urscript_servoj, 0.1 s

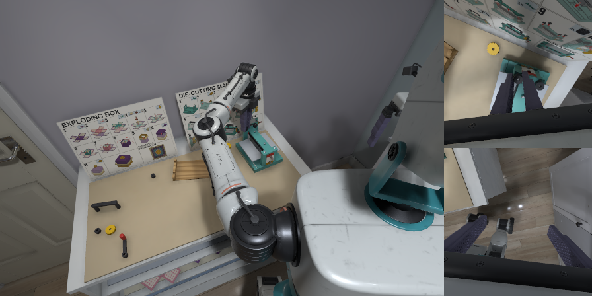R joints 122 52 -95 112 -63 101 -119, 380 -221 256, 0 0 -100, 2 -100 0, 128. L joints 89 24 -79 52 82 -98 -100, 615 231 120, 0 0 -100, 80 -60 0, 18. Torso joints 355. Base. Camera -136 272 784, 68 6 -73, 3 -100 -6
servoj([2.1346, 0.8995, -1.6640, 1.9532, -1.1079, 1.7601, -2.0789]) # right
rq_move(0) # right
servoj([1.5550, 0.4173, -1.3727, 0.9006, 1.4384, -1.7112, -1.7454]) # left
rq_move(219) # left
set_torso([0.355])
set_base([0.000, 0.000, 0.0000])

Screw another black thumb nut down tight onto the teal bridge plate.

servoj([2.1480, 0.8967, -1.6706, 1.9476, -1.0996, 1.7622, -2.0820]) # right
servoj([1.5760, 0.4201, -1.4092, 0.9037, 1.4718, -1.7011, -2.2202]) # left
rq_move(255) # left
set_torso([0.352])
set_base([0.000, 0.000, -0.0004])
